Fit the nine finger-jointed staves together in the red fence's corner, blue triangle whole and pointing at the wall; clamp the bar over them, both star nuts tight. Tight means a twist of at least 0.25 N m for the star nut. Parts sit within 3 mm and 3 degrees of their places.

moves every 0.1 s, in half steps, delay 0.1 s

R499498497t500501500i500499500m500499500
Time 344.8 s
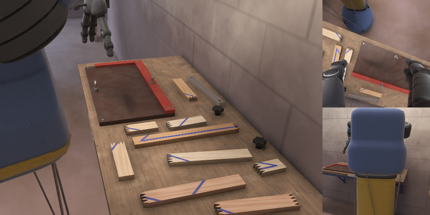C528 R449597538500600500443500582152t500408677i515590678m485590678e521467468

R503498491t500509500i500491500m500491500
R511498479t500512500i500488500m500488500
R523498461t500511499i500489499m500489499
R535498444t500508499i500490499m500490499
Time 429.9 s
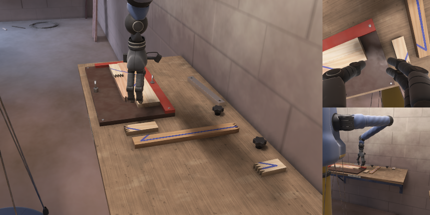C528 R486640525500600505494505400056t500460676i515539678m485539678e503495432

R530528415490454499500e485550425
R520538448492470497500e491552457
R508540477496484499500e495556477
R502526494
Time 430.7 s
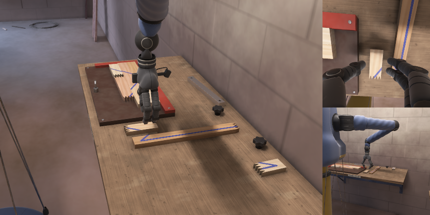C528 R494648506500600499530499405056t500460676i515539678m485539678e499509413

R497502501
R497510501
R497520501
R497528503
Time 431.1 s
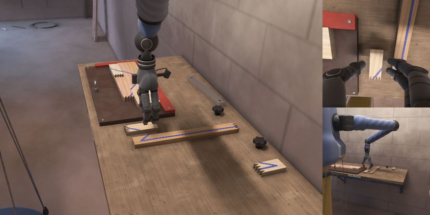C528 R494650506500600499530499405056t500460676i515539678m485539678e500511414

R497534503
R497534501
R496530499
R497522501
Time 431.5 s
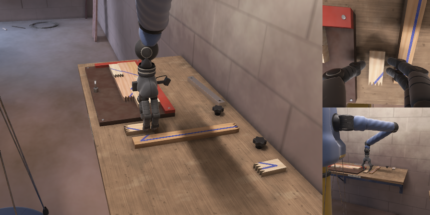C528 R494657507500600499530499405056t500460676i515539678m485539678e500515415

R497512501
hold
R497498501
hold
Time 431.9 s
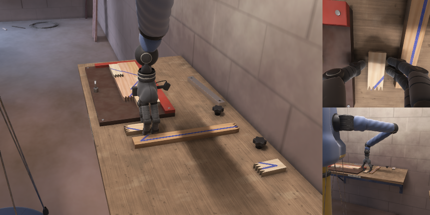C528 R494660506500600499530499405056t500460676i515539678m485539678e500517416

Rt500499500
Rt500508500i500492500m500492500
Rt500503500i500498500m500498500
Rt500513497i500491498m500491498
Rt500524492i500482495m500482495
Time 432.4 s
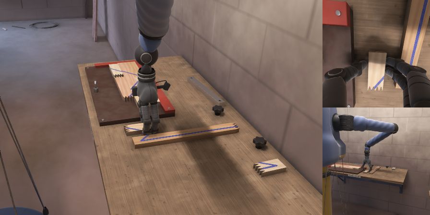C528 R494661507500600500530500405048t500464676i515535678m485535678e500517416

Rt500531489i500475493m500475493
hold
R497488501t500528489i500477493m500477493
R497476501
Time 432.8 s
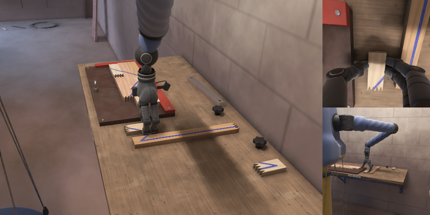C528 R494661506500600499530499405039t500470675i515531677m485531677e500517416

R497456503500504500500e500474494
R494436506500508500500
R491432516498524499500
R483450526498546499500
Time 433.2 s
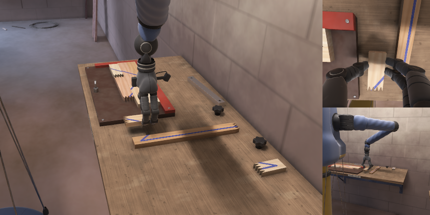C528 R494650507501600500525500403038t500470675i515531677m485531677e500512414

R479468537500560500500
R478486541500566500500
R478494541500566500500e511510537
R476498540500566500500
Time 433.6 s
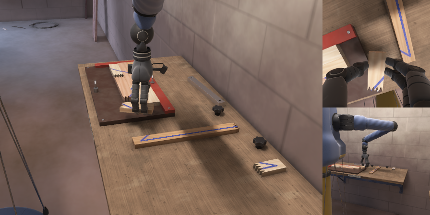C528 R489645515500600499481499402038t500470675i515531677m485531677e501511419

R476496540500566500500
R475498538500566500500
R477496539500566500500e509512530
R477498539500566500500
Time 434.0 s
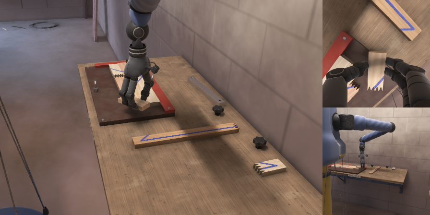C528 R485645523500600500436499423038t500470675i515531677m485531677e503514427

R477498539500566500500
R477502539500562500500
R484508530500550500500
R487516519500532500500
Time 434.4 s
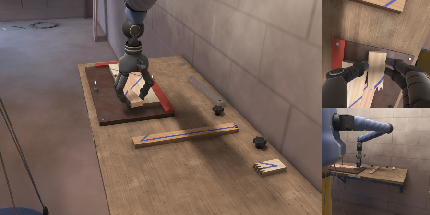C528 R480646531499600500408499460038t500470675i515531677m485531677e505517435

R492514510502516501500e500510506
Re499502497
hold
R498496499500500500500
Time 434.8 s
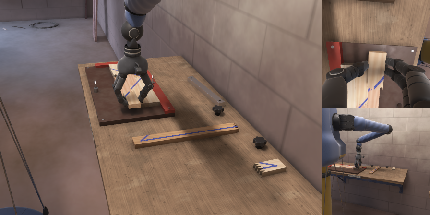C528 R480648533499600500404499471038t500470675i515531677m485531677e505520437

hold
R497502501
R496510501496500499500
R496518501496502499500
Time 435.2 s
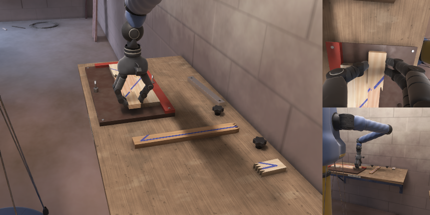C528 R480649533498600500404499471038t500470675i515531677m485531677e505520437

R497524501
R498524499499500497500
R498520499
R498514499
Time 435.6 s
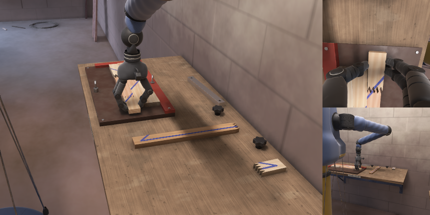C528 R480654533500600498404499471038t500470675i515531677m485531677e505523440

R501506503
hold
R501496503
hold
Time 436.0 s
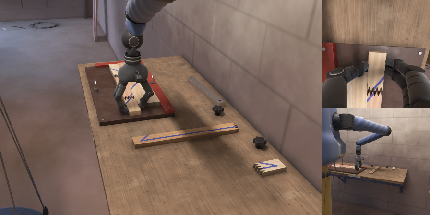C528 R480656533500600498404499471038t500470675i515531677m485531677e505524440

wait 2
Rt500514496i500488497m500488497
R497496501t500499500i500499500m500499500
Rt500499500i500501500m500501500
R499496497t500498500i500503500m500503500
R504496480502500501500t500497500i500504500m500504500
R510494459504500499500t500494500i500505500m500505500
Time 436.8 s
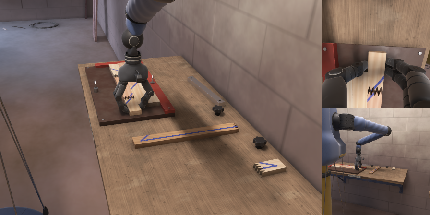C528 R480656533500600498404499471043t500468675i515533677m485534677e505524440

R511496447504500499500t500494501e487494430
R509496448t500495501i500503501m500503501
R498496455
R480498464
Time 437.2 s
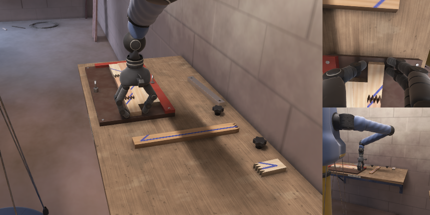C528 R483655523500600501404500471054t500462676i515538677m485538677e503523427

R462498475
R451498488t500499500
R458498507
R471498524
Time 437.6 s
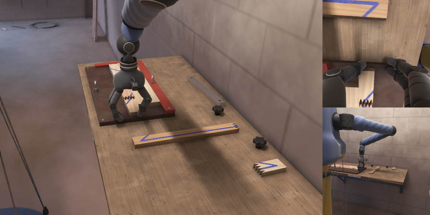C528 R475655517500600501404500471056t500460676i515539678m485539678e502524423

R480498540e511498542
R484498549e512498553
R484496554
R483496551
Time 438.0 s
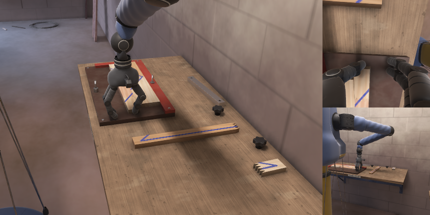C528 R472655524500600501404500471057t500460676i515539678m485539678e504524432

R488498536
R495498521t500500501
R498496512
R500496506
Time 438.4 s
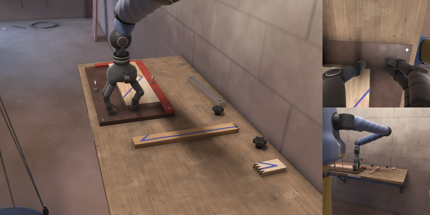C528 R470655532500600500404500471057t500460676i515539678m485539678e505525440

R502494494t500499500
R506486483
R504466482
R501450490
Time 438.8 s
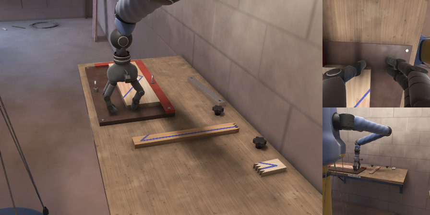C528 R471654531500600501404500471057t500460677i515539678m485539678e505525438

R503450497
R508462501
R507478504
hold
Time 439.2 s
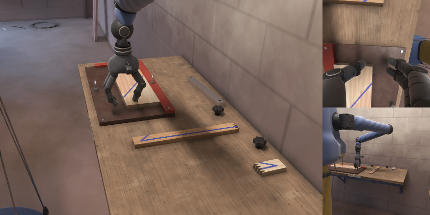C528 R473645529500600501404500471057t500459677i515539678m485539678e505519435

hold
hold
R506496494500490500500e498492487
R522496486500480500500e496486480
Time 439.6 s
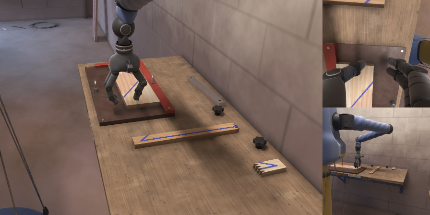C528 R473644530500600501404500471057t500459677i515539678m485539678e505519435

R542496476500468500500
R556496464500454500500
R571490456500442500500
R579492453498434499500
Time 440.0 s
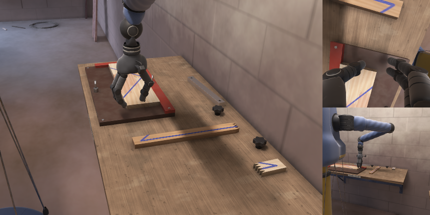C528 R482644524499600501414500449057t500459677i515539678m485539678e504515428

R584492450498432499500e487476449
R585492448500432500500
R587492449501430498500
R588496445499428497500
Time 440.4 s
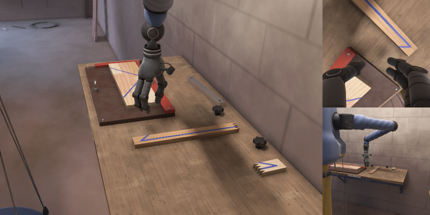C528 R500643514499600500449499414057t500459677i515539678m485539678e501510417

R590490446499426497500e488476466
R587492447500428500500e489476471
R578502455500436500500e493488483
R566516461499446497500
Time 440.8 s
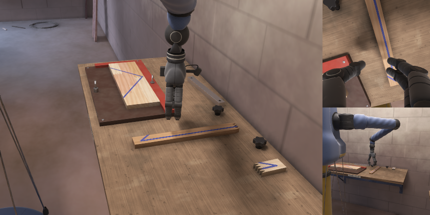C528 R520642502499600499500499400057t500459677i515539678m485539678e498505409

R542524476499464497500
R516530489499482497500
R503520497
R498506499
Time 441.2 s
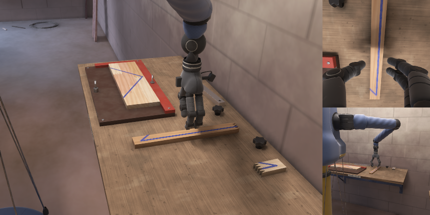C528 R530648496500600499529499404057t500459677i515539678m485539678e498507409

hold
hold
hold
hold
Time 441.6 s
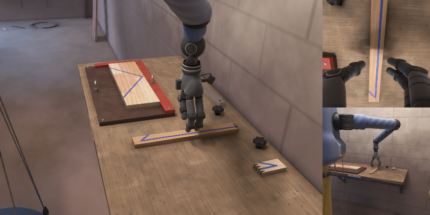C528 R530649496501600499529499404057t500459677i515539678m485539678e498507409

R497504503
R497514503
R496524501
R496532501502500501500
R497534501
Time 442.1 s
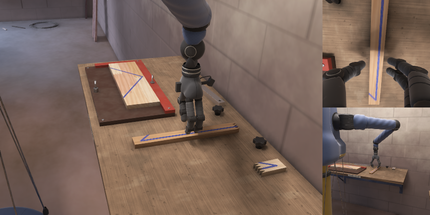C528 R530652496501600499529499404057t500459677i515539678m485539678e498509410

R497532501
R496526501
R497516501
R497506501
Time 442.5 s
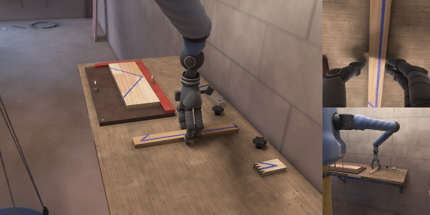C528 R530660496500600499529499404057t500459677i515539678m485539678e499513411

hold
hold
Rt500509500i500491500m500491500
Rt500506499i500495499m500495499
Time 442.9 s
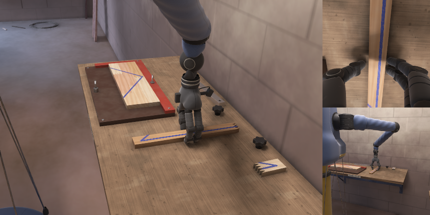C528 R530661496500600500529500404057t500459677i515539678m485539678e499514411

Rt500519495i500486497m500486497
Rt500528490i500478494m500478494
Rt500530489i500476493m500476493
Ri500476493m500476493
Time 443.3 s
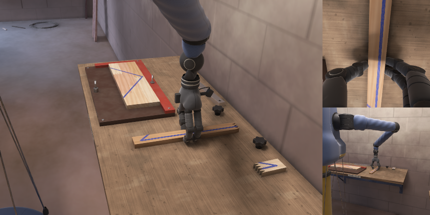C528 R530661496500600500529500404039t500469675i515531677m485531677e499514411

R497488501t500529489
R497474501t500528489e501486498
R497450503e498472493
R493422508500502500500
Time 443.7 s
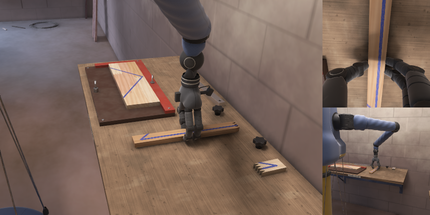C528 R530659496500600500529500404038t500470675i515531677m485531677e499513411

R477412526500510500500t500527490i500477493m500477493
R453416552498524499500
R431440574497534501500e514482540
R419470591499540502500e520500561
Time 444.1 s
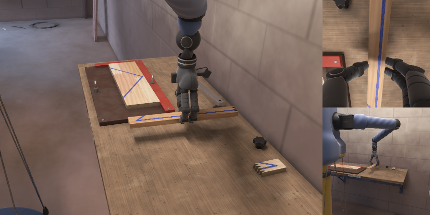C528 R525643501501600500520500402038t500470675i515531677m485531677e498505410

R413492597499544502500e523512571
R411496597499544502500e522520579
R413494597500544500500e521516583
R411496597500544500500e519518589
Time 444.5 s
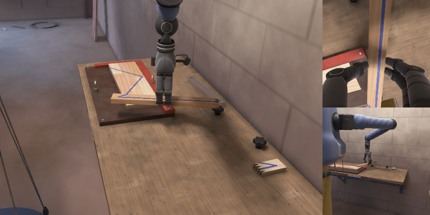C528 R505639524500600499485499401038t500470675i515531677m485531677e504506430

R411496597500544500500t500526491i500478494m500478494
R411496597500544500500
R411498597499544502500
R413496595499544502500i500479493m500479493e506520603
